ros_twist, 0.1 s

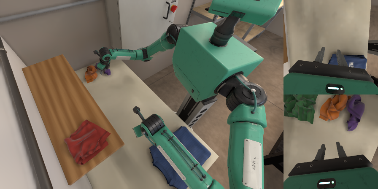R 534 -501 972, 20 -24 -95, -77 -64 0, 38. L 457 118 1090, 3 -34 -94, -100 -9 0, 41. Base. Camera 594 349 1776, -27 -52 -81, -92 40 5

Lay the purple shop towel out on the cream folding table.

right_twist: {linear: {x: 0.000, y: 0.003, z: -0.095}, angular: {x: 0.00, y: 0.00, z: 0.00}}
right_gripper: {position: 0.038}
left_twist: {linear: {x: -0.002, y: 0.002, z: -0.093}, angular: {x: 0.00, y: 0.00, z: 0.00}}
left_gripper: {position: 0.041}
cmd_vel: {linear: {x: 0.000, y: 0.000}, angular: {z: 0.00}}
